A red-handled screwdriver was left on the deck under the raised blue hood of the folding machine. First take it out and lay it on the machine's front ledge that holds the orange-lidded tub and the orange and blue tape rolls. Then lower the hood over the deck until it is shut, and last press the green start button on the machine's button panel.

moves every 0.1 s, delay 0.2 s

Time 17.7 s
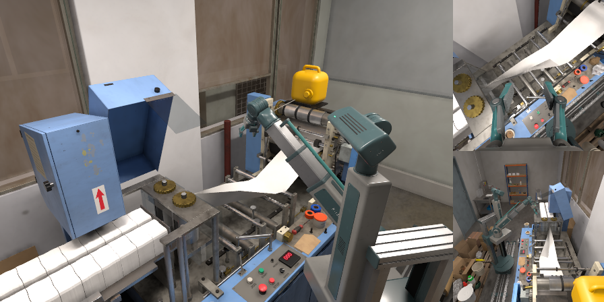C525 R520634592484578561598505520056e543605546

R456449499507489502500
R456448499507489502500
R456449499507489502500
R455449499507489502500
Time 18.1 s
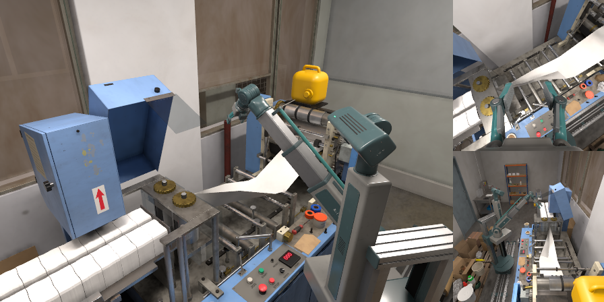C525 R507619592476573565595505530056e536594545

R454450498507489502500
R453451497507489502500
R451454496507490502500
R448457494507490502500
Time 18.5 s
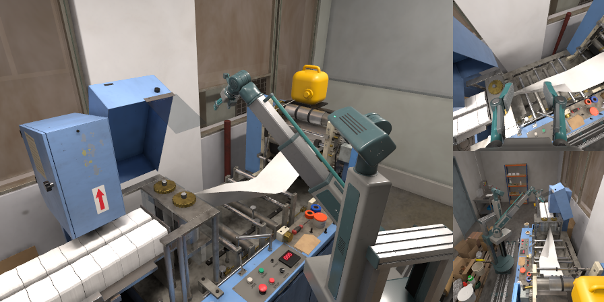C525 R489599591465566566590503544056e523577544

R446460493506490502500
R444464492505490502500
R442467491504491503500
R440471490504491503500
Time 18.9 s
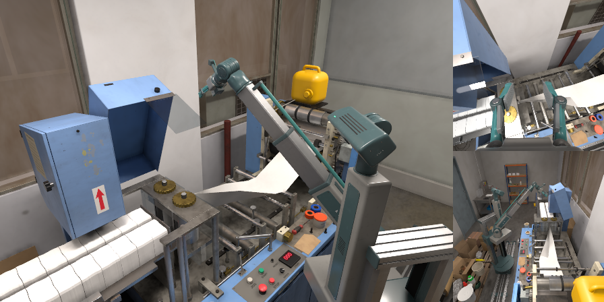C525 R471584589455560566583501555056e510566543

R439475488504491502500
R438478486503492502500
R438482486503492502500
R442486486502493502500
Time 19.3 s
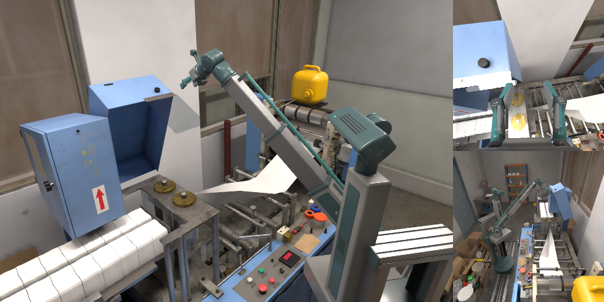C525 R450574586447556564577500564056e494559541

R449489488502494501500
R461491490501496501500
R472493493501497501500
R484496496
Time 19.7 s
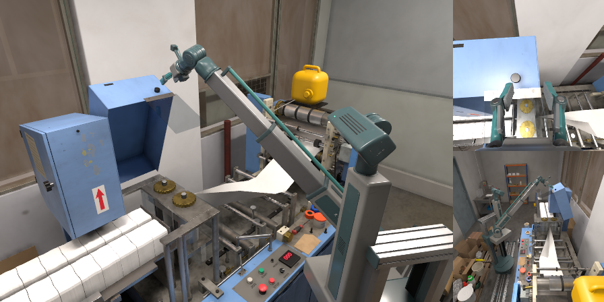C525 R431569581442554561572500569056e480555539

hold
hold
R500500500
hold
